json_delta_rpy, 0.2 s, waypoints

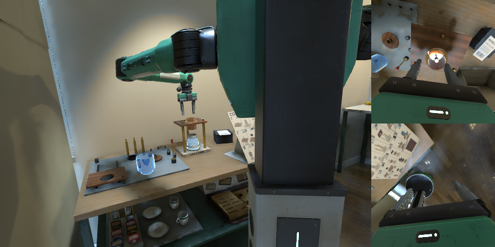R 480 -369 471, 0 0 -100, 0 -100 0, 110. L 591 347 262, 0 -1 -100, 52 -85 1, 61. Base. Camera -578 164 461, 96 17 -22, 16 -98 -7

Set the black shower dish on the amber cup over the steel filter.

{"right": {"position": {"x": 0.1, "y": 0.5, "z": 0.1}, "rotation": {"roll": 0.0, "pitch": -0.1, "yaw": 0.0}}, "left": {"position": {"x": -12.7, "y": 34.5, "z": 4.6}, "rotation": {"roll": 0.0, "pitch": 0.1, "yaw": 0.0}, "grip": 0.72}}
